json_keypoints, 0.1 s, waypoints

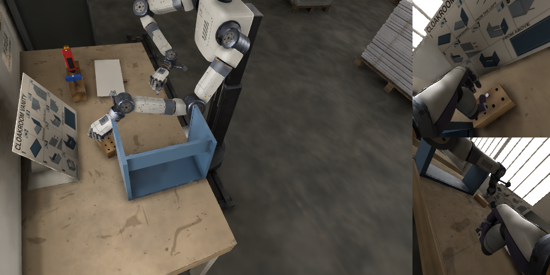R 369 39 915, 32 34 -88, 62 63 47, 0, tips 21 44 80, 17 46 124, 6 44 74, -10 40 66, -22 39 60. L 699 299 924, 9 2 -100, -97 -21 -9, 9, tips 18 -30 106, 18 -64 107, 7 -43 74, -10 -40 66, -21 -39 60. Base. Camera 669 1103 1888, -35 -54 -76, -92 37 16
{"right": {"points": [330.5, -1.1, 1020.6, 363.2, 33.0, 909.9, 375.6, 45.7, 919.2], "thumb": [21.5, 43.9, 80.4], "index": [17.4, 46.3, 124.0], "middle": [5.9, 43.5, 74.1], "ring": [-10.0, 39.8, 66.4], "little": [-22.1, 39.0, 60.0]}, "left": {"points": [688.0, 297.1, 1043.5, 684.9, 296.2, 922.6, 713.1, 302.3, 925.3], "thumb": [17.6, -29.8, 105.9], "index": [17.8, -64.3, 107.4], "middle": [6.5, -43.2, 74.0], "ring": [-9.8, -40.4, 65.8], "little": [-21.1, -39.0, 59.7]}, "base": [0.0, 0.0, 0.000]}

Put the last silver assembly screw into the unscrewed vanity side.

{"right": {"points": [330.8, -1.7, 1020.4, 363.3, 32.9, 909.7, 375.7, 45.5, 919.1], "thumb": [21.4, 44.1, 80.4], "index": [16.9, 49.4, 125.1], "middle": [5.9, 43.4, 74.8], "ring": [-9.9, 39.8, 66.7], "little": [-21.9, 38.7, 60.1]}, "left": {"points": [688.0, 296.1, 1033.4, 684.7, 296.2, 912.6, 713.2, 302.3, 915.4], "thumb": [16.7, -29.4, 106.5], "index": [17.7, -64.8, 107.2], "middle": [6.5, -43.2, 74.2], "ring": [-9.9, -41.4, 65.1], "little": [-21.6, -38.8, 59.7]}, "base": [0.0, 0.6, 0.000]}
